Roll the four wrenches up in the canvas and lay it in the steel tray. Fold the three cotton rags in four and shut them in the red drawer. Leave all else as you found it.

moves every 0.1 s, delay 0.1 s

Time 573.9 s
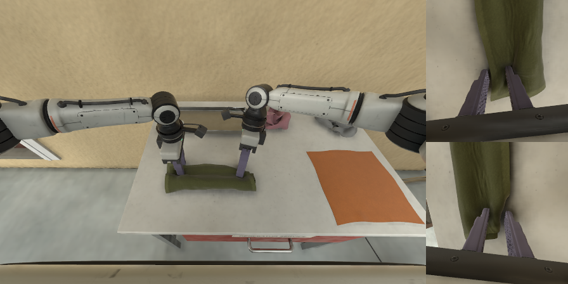C551 R525629318489593465525537589028e589547298 L473630323500600496499496400031e405547296 E500552

hold
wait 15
R500501500500500500497 L500504500501500500497
R500501500500500500494 L500503499501500500494
L500503499
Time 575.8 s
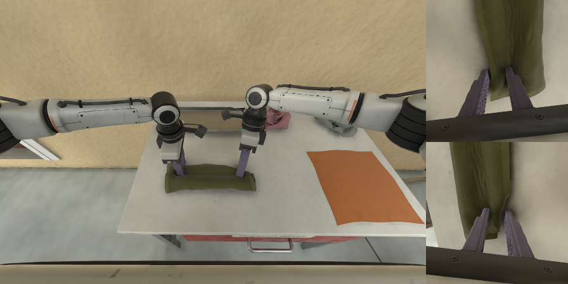C551 R525629318489593465525537589028e590547297 L473630323500600497499497400031e405547296 E500552

R500501499500500499491 L500502499500500500491
hold
hold
R500501500500499500497 L500503500500500500497
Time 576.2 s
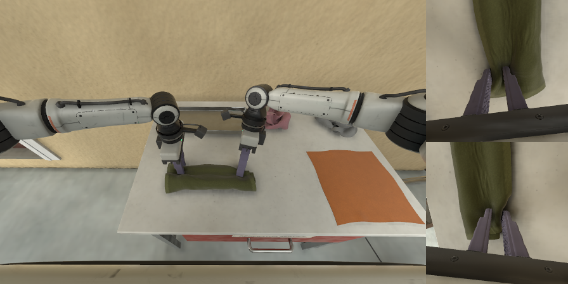C551 R525629318489593465525537589020e589547297 L473630323500600496499496400022e405547296 E500552

L500503500500500500496
R501501500
R501501500500500500497 L500502500500500500497
hold
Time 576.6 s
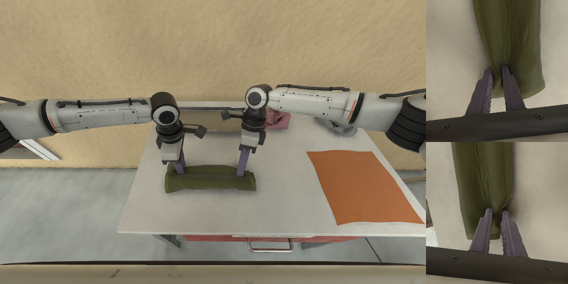C551 R525629318489593465524537590015e590547297 L473630323500600496499496400016e405547296 E500552

R500501500
R500501500500500499496 L500503500501500500496
hold
R501501500
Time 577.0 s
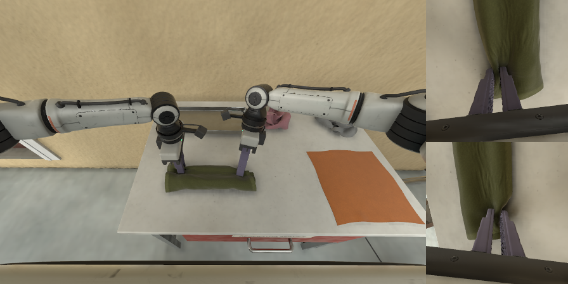C551 R525629318489593465525537590013e589547298 L473630322500600497499497400012e405547296 E500552

R501501500500500500500
R501501500500500500497 L499503500500500500497
R500501500500500500497
hold
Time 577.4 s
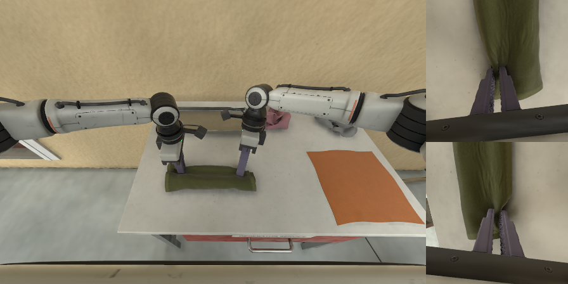C551 R525629318489593465524537590011e590547297 L473630322500600497499497400010e405547296 E500552

hold
R501501500500500500497 L499503500500500501497
hold
hold
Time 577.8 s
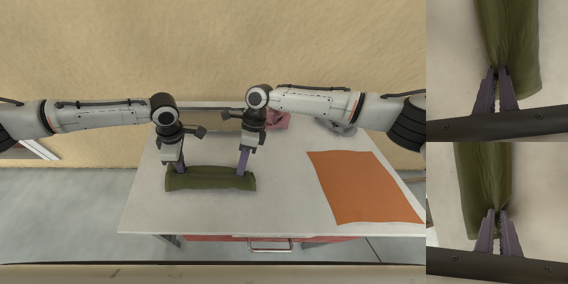C551 R525629318489593465524537590010e590547297 L473630322500600497499497400007e405547296 E500552

hold
R501501500499500499495
R501501500499500499495
hold
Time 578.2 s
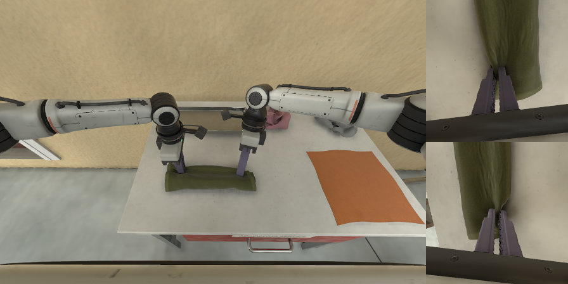C551 R525629318489593464525537589008e589547298 L473630322500600497499497400007e405547296 E500552

hold
hold
hold
hold
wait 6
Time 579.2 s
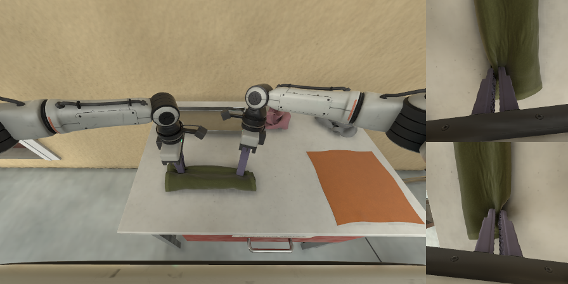C551 R525629318489593464525537589008e589547298 L473630322500600497499497400007e405547296 E500552

hold
hold
hold
hold
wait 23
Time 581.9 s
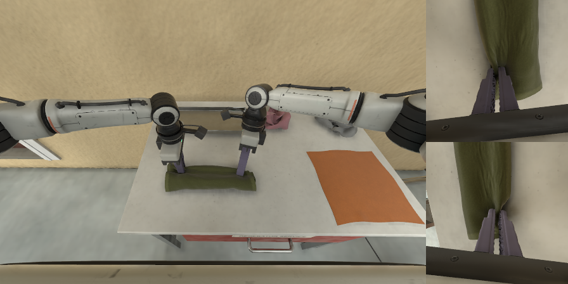C551 R525629318489593464525537589008e589547298 L473630322500600497499497400007e405547296 E500552

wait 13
R501499500501499500500 L499500500499500500500
R501497501502497500500 L499498499497500500500
R501494502502496499500 L499495499496500500500
R500491502502495499500 L500492499496500500500
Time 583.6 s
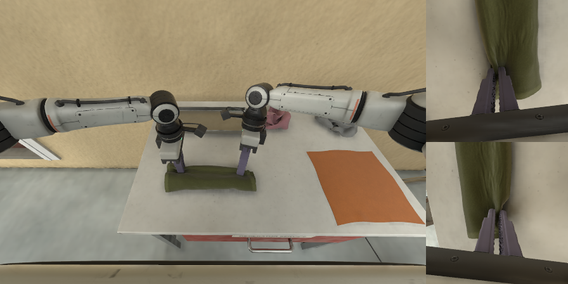C551 R525627318491594466522535591008e590546297 L472628322500600493499493400007e405546296 E500552

R500490502503494499500e497489503 L500490500495500500500
R500490503504493499500 L500489500494500500500
R499490504503493500500 L500489501495500501500
R499490504502494500500 L500490501495500501500
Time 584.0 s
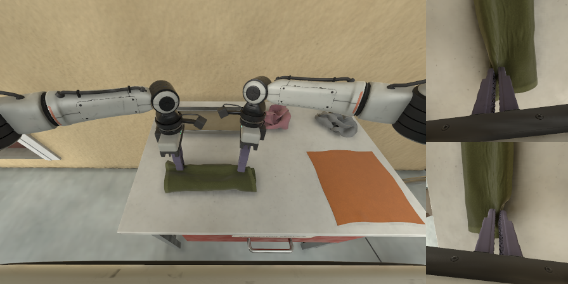C551 R525623319495595470513531594008e589542298 L472624322500599486499486401007e407545297 E500552

R500490505502494499500 L500490502495500500500
R500491506502494499500 L500490503495500500500
R500492507502494500500 L500491504495500500500
R500492508502495500500 L500492504496500500500
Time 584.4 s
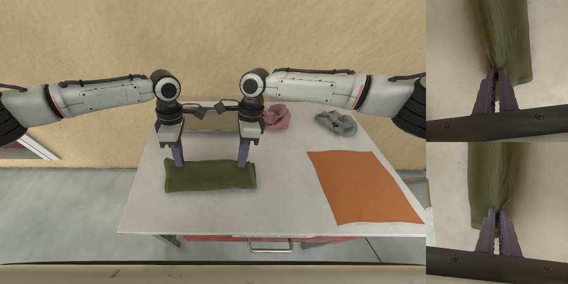C551 R525620321498596472506528596008e588540299 L472620323500598479499479402007e409544298 E500552

R500494507502496500500 L500493503497500500500
R500496505502497500500 L500495503497500500500
hold
hold
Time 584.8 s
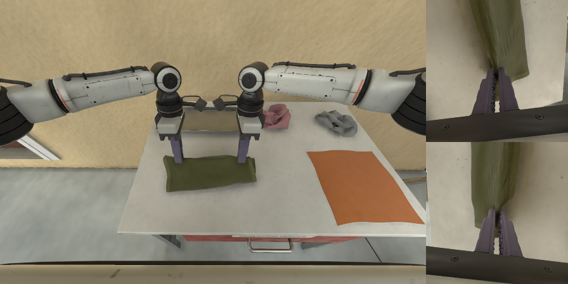C551 R525617324499597474501526597008e587538300 L472617324500597474499474403007e411543299 E500552

L500500500
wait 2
R501500500500500500510
R500500500500500500505
hold
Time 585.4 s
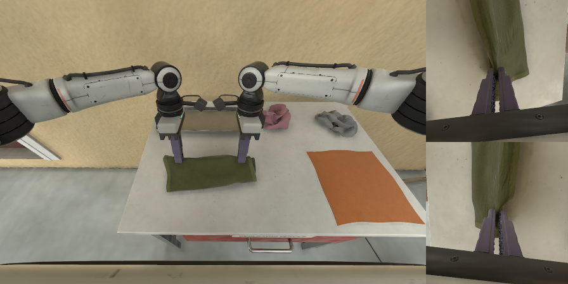C551 R525617324499597474501526597008e587538299 L472617324500597474499474403007e411543299 E500552

hold
R500500500500499500519
R499501499
R498501499501500500527
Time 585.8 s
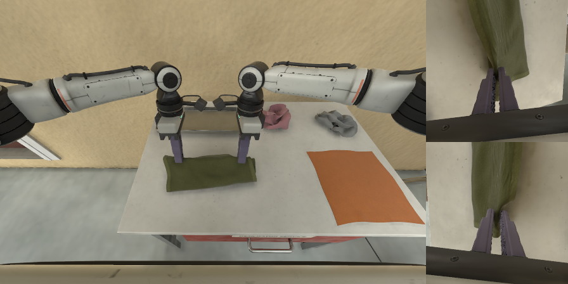C551 R525617324499597474501526597013e586538300 L472617324500597474499474403007e411543299 E500552

R497501500502500501500
R496500500503500502531
R495500499503501503500
R494501500503501502500
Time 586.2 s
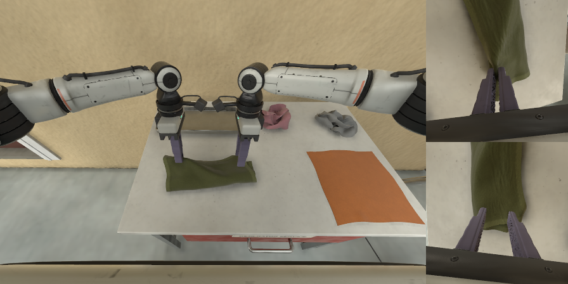C551 R523618323497597477500523597044e588538299 L472617324500597474499474403007e411543299 E500552

R493501500503500502500
R491501500503500502500
R490500500
R488500500502500501500
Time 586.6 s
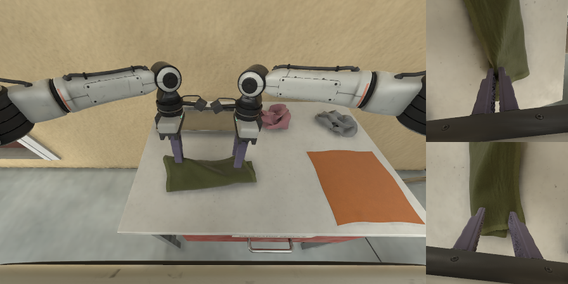C551 R520618323495598482501518598044e587539299 L472617324500597474499474403007e411543299 E500552

R486501500502500502500
R485501500502500502500
R485501500e491497503
R486501500501500501500
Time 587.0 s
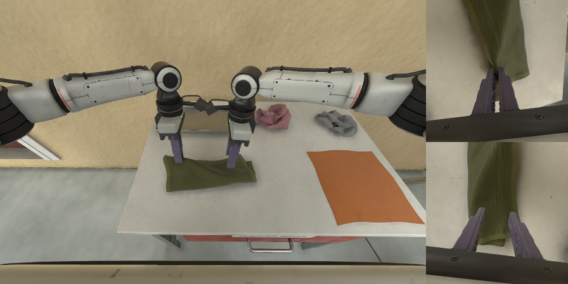C551 R514618323492598484500516599044e584539300 L472617324500597474499474403007e411543299 E500552

R488500500502500501500
R491500500
R494500500
hold
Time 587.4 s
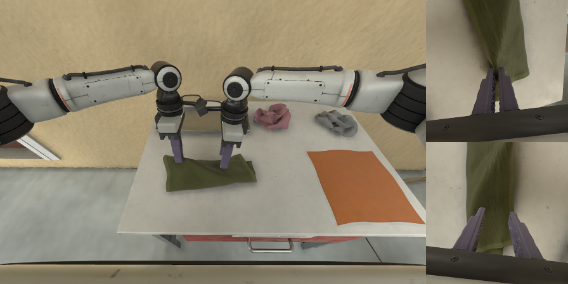C551 R509618323492599486500514599044e581538301 L472617324500597474499474403007e411543299 E500552

hold
hold
R503499502501498500497
R506497505502494500492
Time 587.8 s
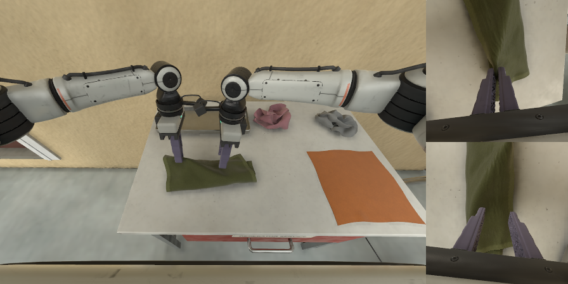C551 R509618324492599487499513599044e582538301 L472617324500597474499474403007e411543299 E500552

R510497508502491499500
R512498509503489498488
R515500511503488497500
R516503513503487498497
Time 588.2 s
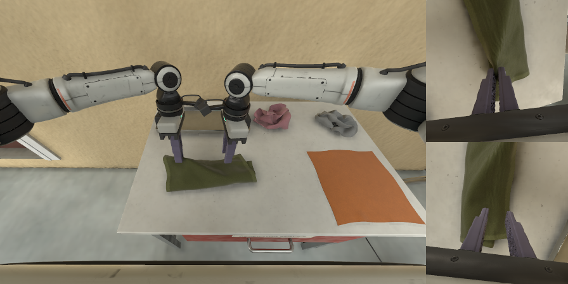C551 R515617328496599490483510598032e583537301 L472617324500597474499474403007e411543299 E500552

R517508514504487499500
R517513514504488499500
R513515510503491499500
R507516506502493499500
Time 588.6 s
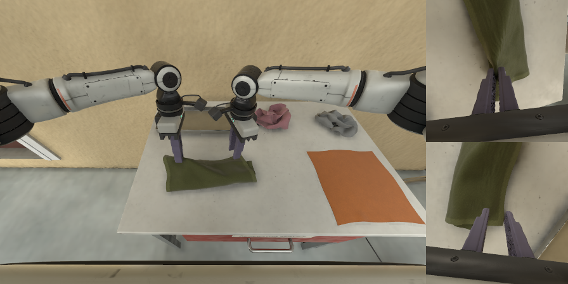C551 R521622333499600494467505594029e585539300 L472617324500597474499474403007e411543299 E500552

R503517502
R501518500501499500497
R500516500500500500497e497506500
R500512500e496502501
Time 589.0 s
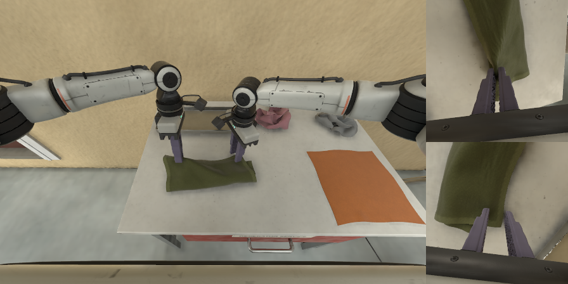C551 R522630334500600495463505593029e584543300 L472617324500597474499474403007e411543299 E500552

R499506500500500500497e499501500
R500503500
hold
L500500500
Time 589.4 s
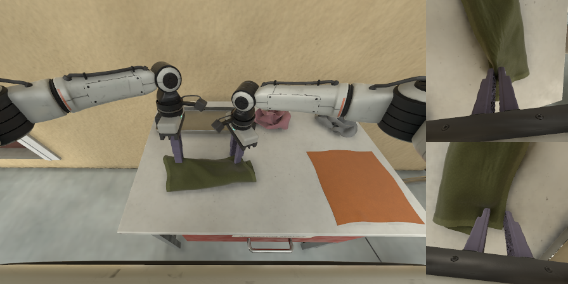C551 R522631334500600494463505593026e584543300 L472617324500597474499474403007e411543299 E500552

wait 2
R501503499501500500496
R501503498501500500490
R501503498
R502503497500501500490
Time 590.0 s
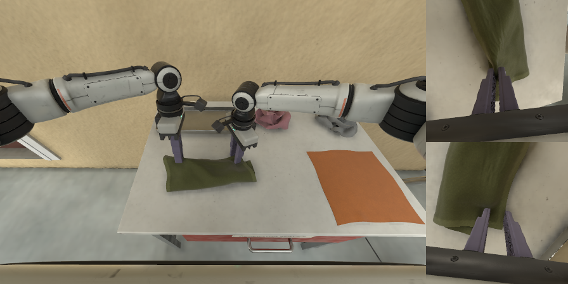C551 R522631333500600495463505593017e584543300 L472617324500597474499474403007e411543299 E500552

R502502497500501500497
R502502497500500500494
hold
R501502498500500500497
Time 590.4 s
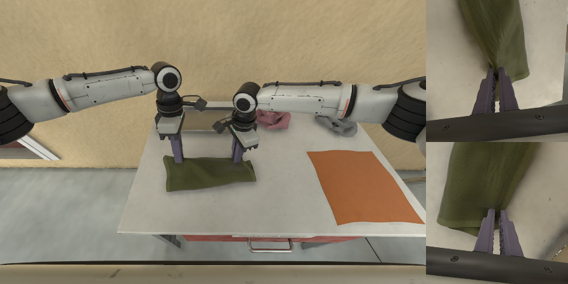C551 R523631332500600495463505593010e585542300 L472617324500597474499474403007e411543299 E500552

R502503497
R502502497500500500503
R502502497
hold
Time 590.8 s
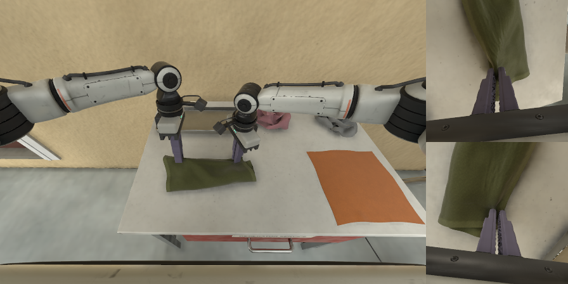C551 R523631332499600495463504593006e586542299 L472617324500597474499474403007e411543299 E500552

hold
R501502498500500499495
hold
hold
R501502499
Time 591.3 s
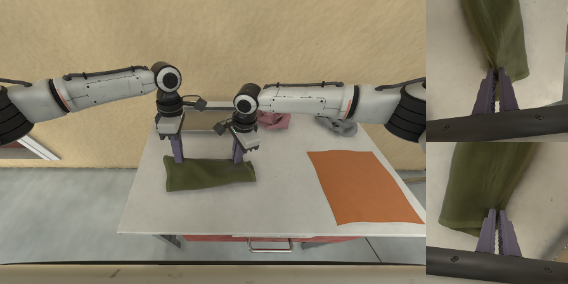C551 R523631332500600495463504593006e586542299 L472617324500597474499474403007e411543299 E500552

hold
hold
hold
hold
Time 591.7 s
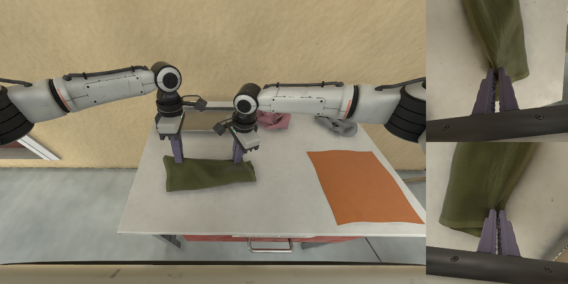C551 R523631331500600495463505593004e586542299 L472617324500597474499474403007e411543299 E500552

R501500500498502500500 L500500502
R501497500496504500500 L500500503499500500500
R501494501494505499500 L500500504498500500500
R501491501493506499500 L500501505497500500500
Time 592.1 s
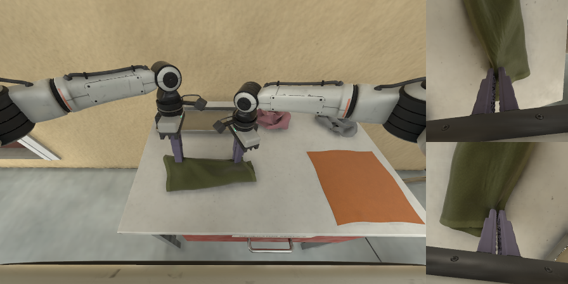C551 R523630331500600492466507594004e585542299 L472617325500596474499474404007e412543299 E500552

R501489502492507499500 L499501507497500500500
R501490503491508499500 L499502508497500500500
R501491503492507499500 L500502508498500500500
R501492504493506498500 L500503509498500500500
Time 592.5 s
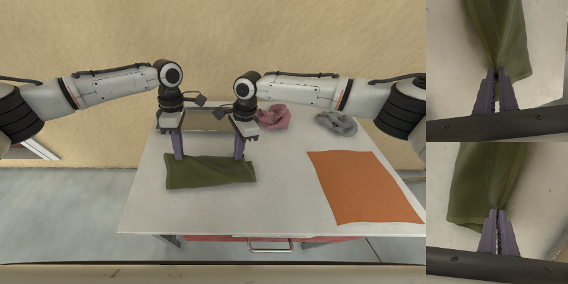C551 R524626332500598480476519595004e581542301 L472618328500595469499469405007e415544301 E500552

R501492505493506498500 L499503510497500500500
R501493505493506498500 L499504510497500500500
R501494505494506498500 L499504510498500500500
R501495505494505498500 L499504509498500500500
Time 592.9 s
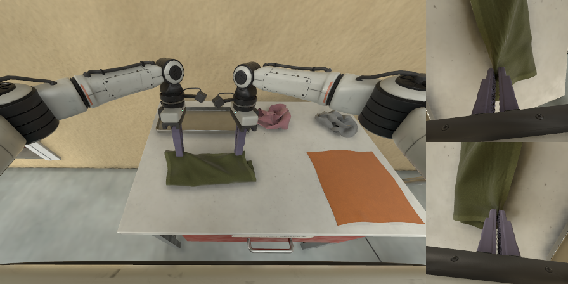C551 R524622334500595470485530594004e576543302 L472619332500594465499465406007e420545302 E500552

R501496505495504498500 L500503508
R500498504497503499500 L500502506499500501500
L500501503
R501500500
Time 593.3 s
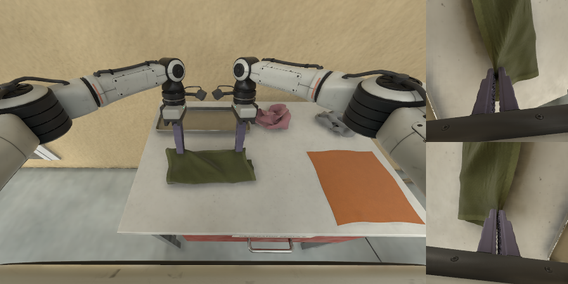C551 R524620337500593463492537593004e569543303 L472620335499593462499462407007e426546303 E500552

hold
hold
hold
R500498499500501500500 L500498500501500500500
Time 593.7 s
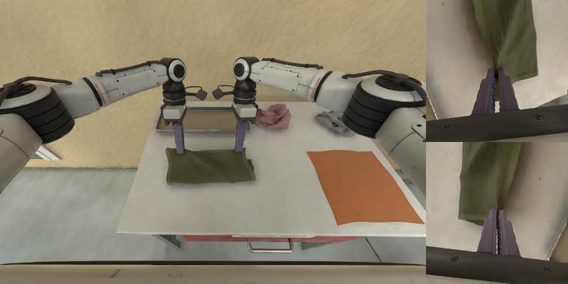C551 R525620336500593463492537593004e570543303 L472621335499593463499463407007e426546303 E500552

R500496498 L500495500
R500494498501501499500 L500492500502500500500e493492499
R500492498502502499500 L500491500502500500500e493491499
R500491498503502499500 L499491500502500500500
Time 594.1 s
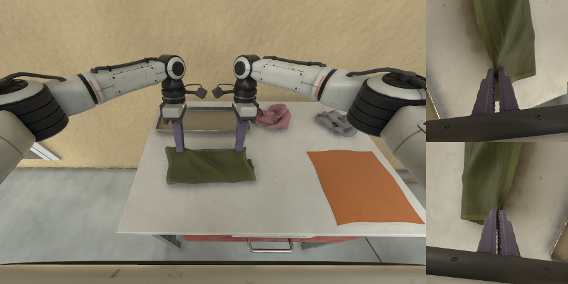C551 R525618336500594465494535593004e572541303 L472618335499594465499465406007e423544303 E500552

R500490499503502500500 L500490500502500500500
R500490500502502500500 L500489500503500500500
R500490501502502499500e505490499 L499489501
R499491502501502499500 L500490503501500500500
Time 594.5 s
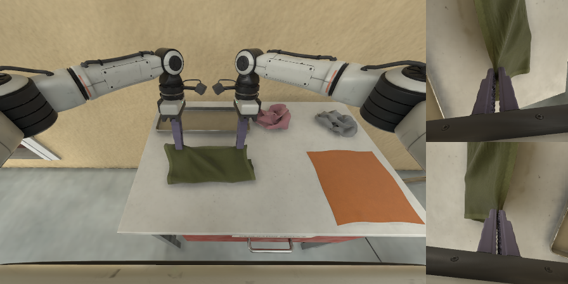C551 R525614336500595469497531595004e576538303 L472613335499595469499469405007e421541302 E500552

R500491503500502499500 L500491504
R500491505500502500500 L500492505
R500492505500502500500 L500492506
R500494505 L500493505
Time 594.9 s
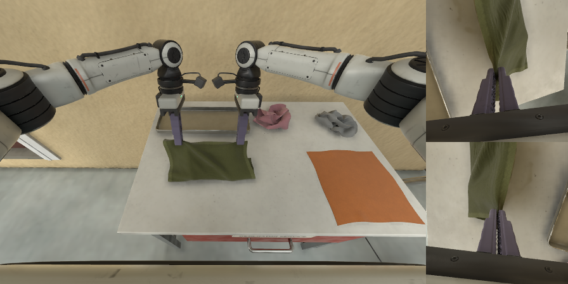C551 R525610337499595469500531595004e575536303 L472609338499595469499469405007e422539303 E500552

R500496504500501499500 L500496504
R500498502 L500498503
hold
hold
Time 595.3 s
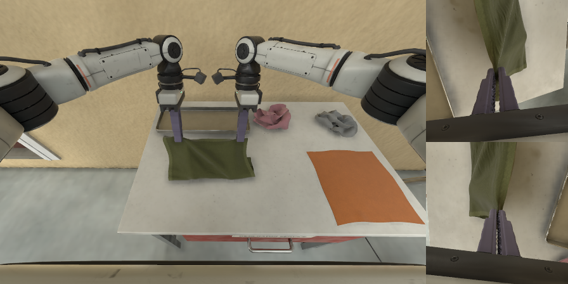C551 R525609338500595469501531595004e574536303 L472608339499595469499469405007e423539303 E500552

hold
hold
hold
hold
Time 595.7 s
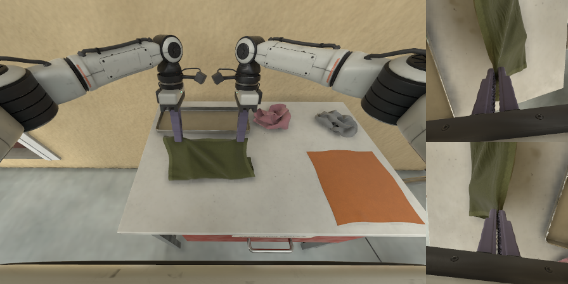C551 R525609338500595469501531595004e574536303 L472608339499595469499469405007e423539303 E500552

hold
hold
hold
R500502502 L500502502
R500504504 L500504504
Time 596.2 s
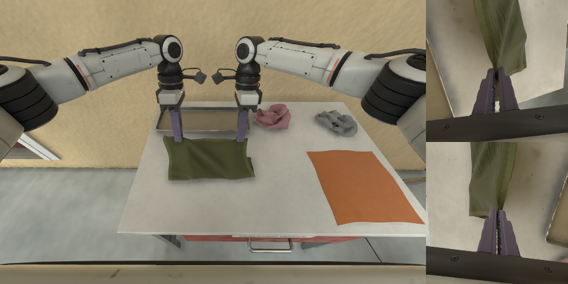C551 R525609339500595469501531595004e573536303 L472608339499595469499469405007e423539303 E500552

R500506506499500500500 L500507506499500500500
R500508507 L500508508
R500510508499500500500 L500510509499500500500
R500510509499500500500 L500511508499500500500
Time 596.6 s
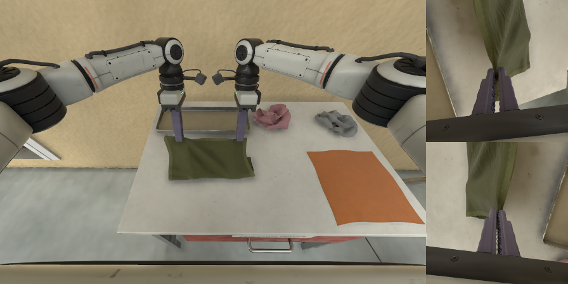C551 R525611341500595468501532595004e570538303 L472611341499595468499468405007e426540304 E500552

R500511508 L500511508499500500500
R500512507499500500500 L500511507499500500500
R500512507 L500512507
R500512507 L500513507
